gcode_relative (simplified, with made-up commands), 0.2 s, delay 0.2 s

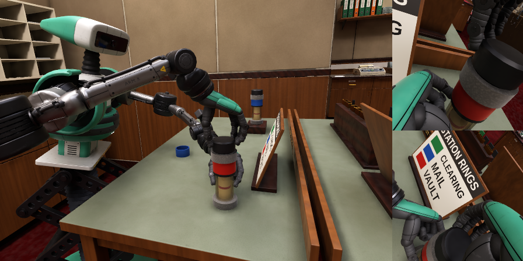R 493 -383 981, 0 2 -100, 96 30 0, 50, tips 16 15 124, 22 79 125, 4 81 125, -13 73 121, -28 75 109. L 496 -382 865, -31 -80 -51, -93 36 0, 27, tips 14 -18 124, 15 -75 125, 6 -45 63, -10 -43 56, -22 -42 51. Base. Camera 383 -944 1171, 8 96 -27, 99 -10 -6

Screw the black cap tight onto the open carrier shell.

T1 G91 G1 X2.2 Y0.0 Z0.5 A0.5 B-0.3 C-24.7 S35.1
T2 G91 G1 X0.0 Y0.0 Z0.0 A0.0 B0.0 C0.0 S12.4
